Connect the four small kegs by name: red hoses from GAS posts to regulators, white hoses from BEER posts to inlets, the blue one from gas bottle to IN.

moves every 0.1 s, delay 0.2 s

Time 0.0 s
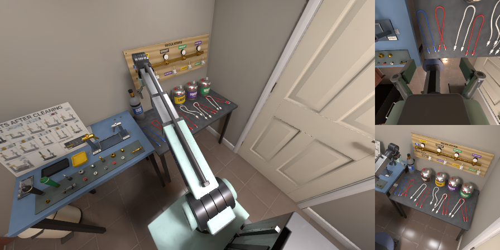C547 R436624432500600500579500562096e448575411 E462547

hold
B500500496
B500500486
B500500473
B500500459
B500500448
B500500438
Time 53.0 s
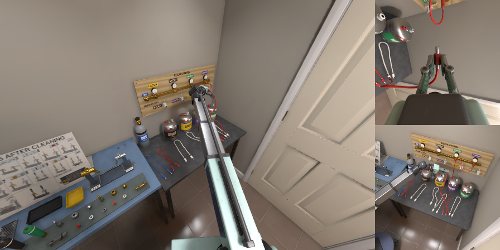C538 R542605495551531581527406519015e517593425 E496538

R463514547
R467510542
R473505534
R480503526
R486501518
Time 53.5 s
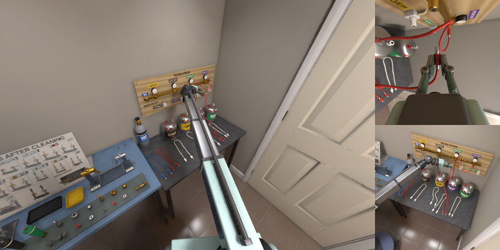C538 R526612517551530581524405519015e502599447 E496538

R491500511
R495499506
hold
hold
hold
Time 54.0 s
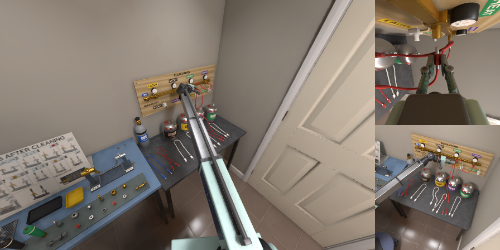C538 R520613525551530581525405519015e497600455 E496538

hold
hold
hold
R498500500
R496500501
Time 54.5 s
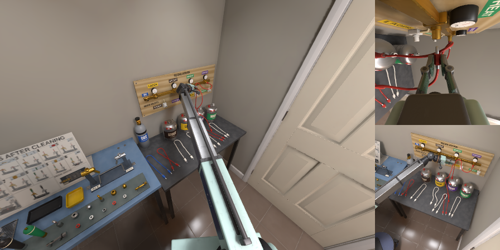C538 R520612525551530581525405519015e496599455 E496538

R494500503
R495500504
R496500505
R496499505
R495499506
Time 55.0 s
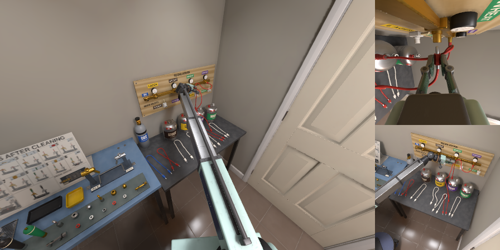C538 R518612526551530581525405519015e495599456 E496538

R495500506
R496500505
R496500505500499500500
R495500506
R494501507
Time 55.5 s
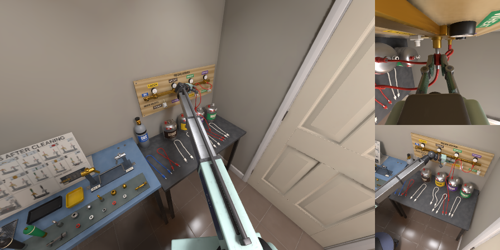C538 R516612529551530581525405519015e493599459 E496538

R493501508
R493501509501498500500
R493501509
R492502510
R490502512
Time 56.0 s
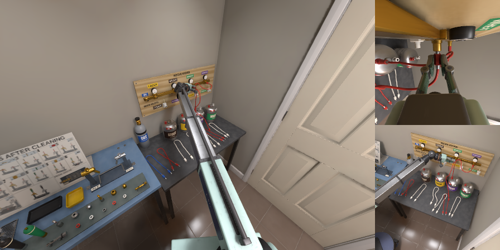C538 R515612530551530581525405519015e492600460 E496538

R489502513500497500500
R488502514
R488503514501496500500
R488503515
R486503517501496500500
